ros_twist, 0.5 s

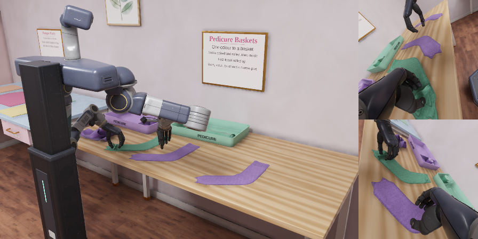R 427 -100 87, 0 1 -100, 71 70 1, 35, tips 15 22 124, 21 72 125, 4 71 125, -12 71 121, -28 74 109. L 383 208 19, 1 -7 -100, -58 81 -6, 26, tips 15 -26 124, 21 -67 125, 4 -67 125, -13 -68 122, -28 -70 109. Base. Camera -740 -1130 751, 75 58 -32, 61 -79 -2

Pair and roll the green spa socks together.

right_twist: {linear: {x: 0.000, y: 0.000, z: 0.000}, angular: {x: 0.00, y: 0.00, z: 0.00}}
right_gripper: {position: 0.035}
right_thumb: {thumb_x: 0.000, thumb_y: 0.000, thumb_z: 0.000}
right_index: {index_x: 0.000, index_y: 0.000, index_z: 0.000}
right_middle: {middle_x: 0.000, middle_y: 0.000, middle_z: 0.000}
right_ring: {ring_x: 0.000, ring_y: 0.000, ring_z: 0.000}
right_little: {little_x: 0.000, little_y: 0.000, little_z: 0.000}
left_twist: {linear: {x: -0.009, y: 0.013, z: -0.003}, angular: {x: 0.00, y: 0.02, z: 0.00}}
left_gripper: {position: 0.059}
left_thumb: {thumb_x: 0.003, thumb_y: 0.043, thumb_z: -0.003}
left_index: {index_x: 0.000, index_y: -0.027, index_z: -0.001}
left_middle: {middle_x: 0.000, middle_y: -0.024, middle_z: 0.000}
left_ring: {ring_x: 0.000, ring_y: -0.025, ring_z: 0.000}
left_little: {little_x: 0.000, little_y: -0.025, little_z: 0.000}
cmd_vel: {linear: {x: 0.000, y: 0.000}, angular: {z: 0.000}}
